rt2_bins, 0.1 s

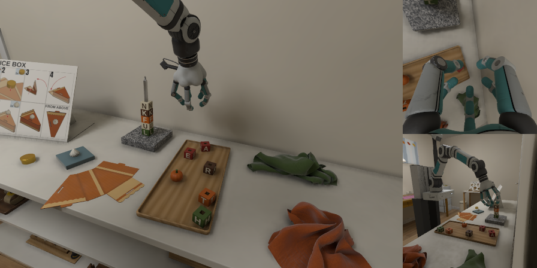R 724 -270 202, 41 -4 -91, 32 -93 18, 53, tips 0 -35 147, 33 -11 147, 20 28 147, -20 28 146, -33 -11 147. Base. Camera 34 -447 431, 87 17 -45, 23 -97 7

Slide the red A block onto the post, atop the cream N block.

0 128 120 111 129 132 130 169 128 128 128 128 128 128 128 128 128 128 128 128 128 128 128 128 128 128
